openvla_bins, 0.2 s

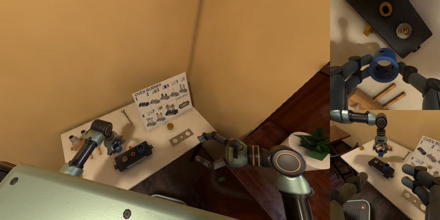R 133 142 496, -84 3 55, 29 -83 48, 56, tips 0 -37 146, 12 36 146, -12 35 147. L -288 221 800, -1 60 80, -26 77 -58, 37, tips 0 27 145, 12 -27 146, -12 -27 146. Base. Head 12 53. Camera 884, 0 -60 -80

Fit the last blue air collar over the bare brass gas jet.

128 128 128 128 128 128 113 128 128 128 128 128 128 128 128 128 135 145 116 128 128 128 44 128 128 128 128 128 128 128 128 128 128 128 128 128 128
